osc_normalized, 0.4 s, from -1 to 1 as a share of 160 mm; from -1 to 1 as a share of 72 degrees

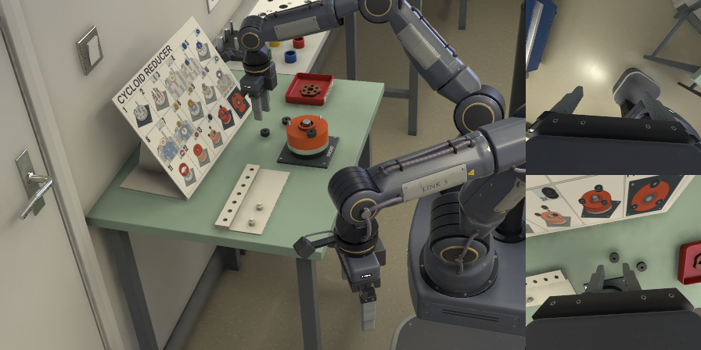R 602 -234 79, -1 0 -100, -15 -99 0, 33. L 202 461 200, 0 0 -100, 47 -88 0, 110. Base. Camera -10 1367 1186, 29 -74 -61, -95 -30 -9

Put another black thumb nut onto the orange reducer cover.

[0.002, -0.006, -0.159, 0.000, -0.002, 0.008, 0.40, 0.001, -0.002, 0.001, 0.000, 0.000, 0.000, -1.00, 0.000, 0.000, 0.000]
